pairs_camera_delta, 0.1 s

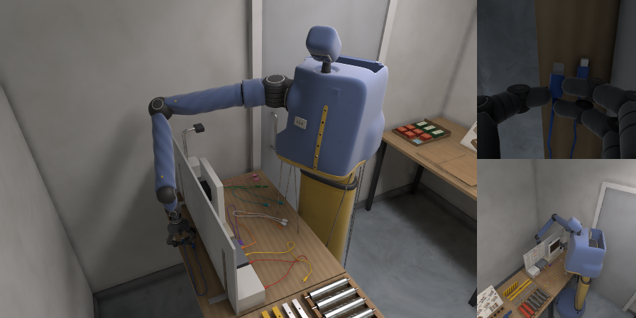R -279 431 1758, 9 77 63, 94 -27 20, 7, tips 0 -18 159, 15 15 159, -15 7 160. Base. Camera 1389, -3 -83 -56

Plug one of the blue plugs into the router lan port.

position x=+0 y=-47 z=-46 rotation rx=-0.7 ry=+0.4 rz=-0.2 grip=-7 thumb thumb_x=+0 thumb_y=+17 thumb_z=-10 index index_x=+0 index_y=-12 index_z=-6 middle middle_x=+0 middle_y=-14 middle_z=-8 | base forward=+0 left=+0 turn_left=+0.0
